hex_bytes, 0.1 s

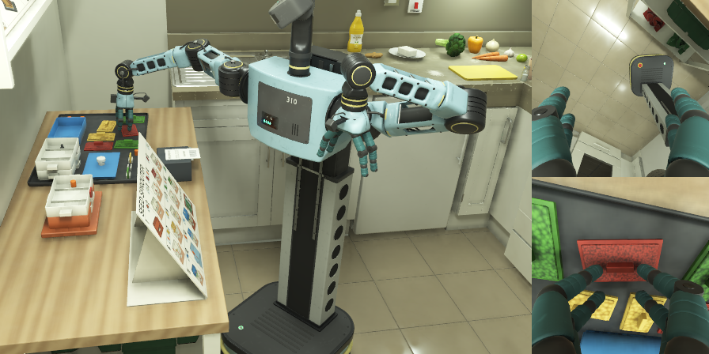R -517 894 1969, -12 99 -4, 33 0 -95, 38, tips 18 -27 131, 19 27 131, -19 27 131, -19 -27 131. L 221 602 1177, 0 100 0, -71 0 70, 112, tips 19 66 131, 19 -66 131, -19 -66 131, -19 66 131. Base. Camera 927, 2 49 87, 100 -4 0

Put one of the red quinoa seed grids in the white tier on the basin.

8067FF804800800800A8C800800800800800800800800800800800800800800800800800800000800800800800800800800800800800800800800800800
